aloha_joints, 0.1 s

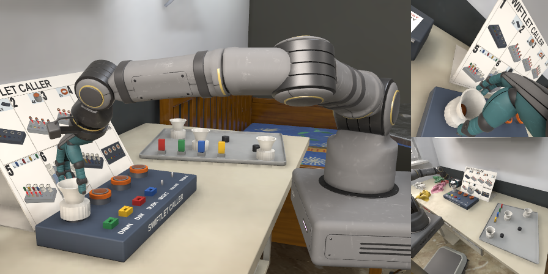R joints -60 71 -77 78 43 53 44, 599 87 111, -1 0 -100, 67 -74 -1, 66, tips 13 0 105, 21 78 106, 6 78 105. Torso joints 531. Base. Camera 314 853 395, 5 -97 -24, -100 -6 1
[-1.048, 1.234, -1.339, 1.356, 0.755, 0.932, 0.770, 0.82, 0.013, 0.000, 0.105, 0.021, 0.078, 0.106, 0.006, 0.078, 0.105, 0.531, 0.000, 0.000, 0.000]

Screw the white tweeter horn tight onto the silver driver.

[-0.953, 0.872, -1.029, 1.610, 0.855, 0.503, -0.065, 0.82, 0.012, 0.000, 0.105, 0.020, 0.078, 0.106, 0.006, 0.079, 0.105, 0.531, 0.000, 0.000, 0.000]
